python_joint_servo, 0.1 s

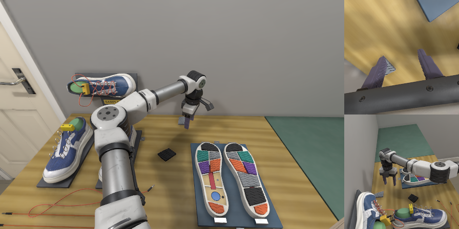R joints -4 97 91 79 86 92 64, 734 -341 875, 3 3 -100, -65 76 0, 59. Torso joints 568. Base. Camera 249 -35 1372, 72 -32 -62, -40 -91 0
arm.servo_j([-0.071, 1.687, 1.581, 1.378, 1.496, 1.608, 1.123])
arm.gripper.move(0.059)
torso.move(0.568)
base.move(0.000, 0.000, 0.000)

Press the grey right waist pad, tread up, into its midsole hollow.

arm.servo_j([-0.035, 1.678, 1.587, 1.272, 1.523, 1.592, 1.499])
